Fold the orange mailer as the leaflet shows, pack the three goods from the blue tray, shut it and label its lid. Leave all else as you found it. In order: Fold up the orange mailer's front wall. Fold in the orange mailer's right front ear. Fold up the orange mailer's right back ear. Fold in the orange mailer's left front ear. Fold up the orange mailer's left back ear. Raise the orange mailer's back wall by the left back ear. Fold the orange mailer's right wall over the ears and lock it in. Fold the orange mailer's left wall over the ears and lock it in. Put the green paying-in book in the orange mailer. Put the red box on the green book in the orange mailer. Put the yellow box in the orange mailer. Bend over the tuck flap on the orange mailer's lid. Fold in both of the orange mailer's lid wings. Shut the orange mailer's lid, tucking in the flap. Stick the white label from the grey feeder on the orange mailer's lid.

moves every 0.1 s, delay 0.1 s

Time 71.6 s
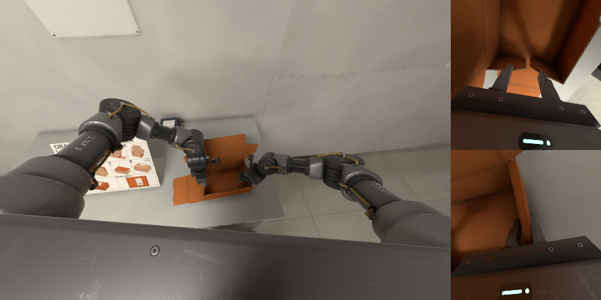C556 R531700343493593537598500519020e596610306 L475687332500600501517501402053e425582336 E504556

hold
hold
hold
hold
R500502501500500500506
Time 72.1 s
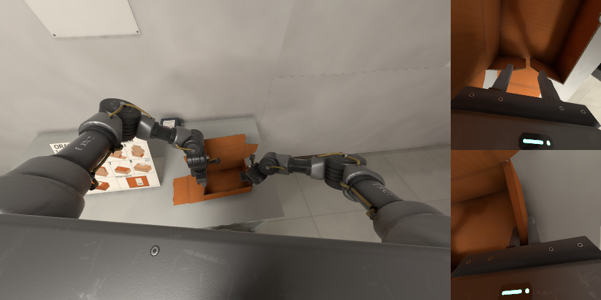C556 R533700343493593537598500519009e597610306 L475687332500600501518501402053e425582336 E504556

R500504501
R500508501
R500513501
R501517501
R501519501
R501520501
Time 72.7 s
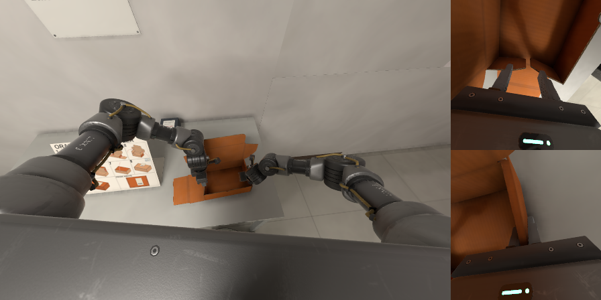C556 R533702344493593537598500519009e596610306 L475687332500600501518501402053e425582336 E504556

R501521501
hold
hold
hold
R501519501501500500509
hold
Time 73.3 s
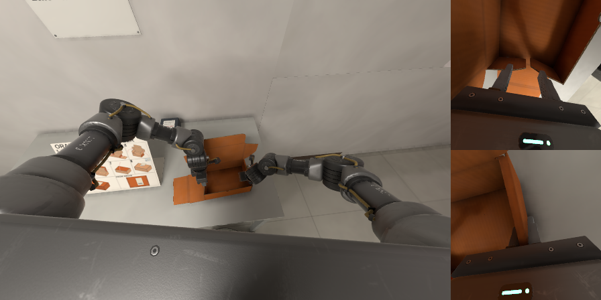C555 R533703344493593536598500519009e596611307 L475687333500600502518502402053e425582337 E504556

hold
hold
hold
R500516502 L486492492
R500513502 L474479484498497500460
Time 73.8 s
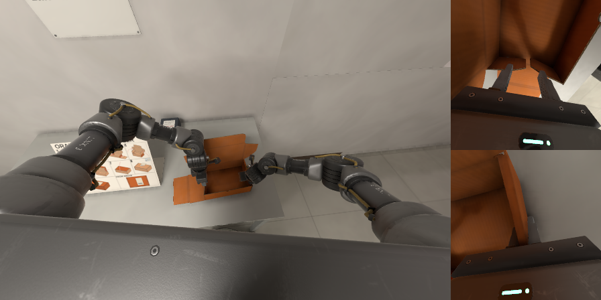C555 R533703344493594535598500519009e595611307 L475686333500600502518502402053e425582337 E504556

R500511502 L468482486500487499460e465486496
R500509503 L468495490501477499460
R500508503 L468503493502471499460
L469505494502469499464
R500509502 L469506494502469498500
